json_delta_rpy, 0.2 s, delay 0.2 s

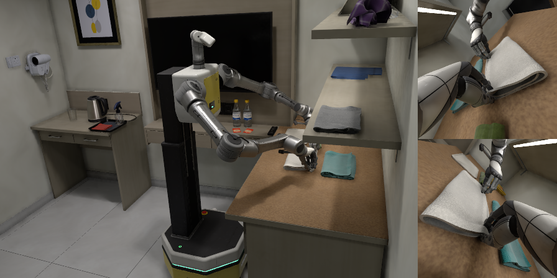R 658 -54 22, 22 17 -96, 23 95 22, 7, tips 17 40 134, 26 68 136, 6 59 135, -11 57 131. L 648 191 22, 22 -22 -95, -20 94 -26, 7, tips 17 -41 136, 25 -67 137, 6 -61 136, -11 -53 131. Base. Camera 872 -1828 887, -37 86 -36, 93 37 -7

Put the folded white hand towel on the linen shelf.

{"right": {"grip": 0.00}, "left": {"position": {"x": 0.4, "y": -0.1, "z": -0.2}, "grip": 0.00}}
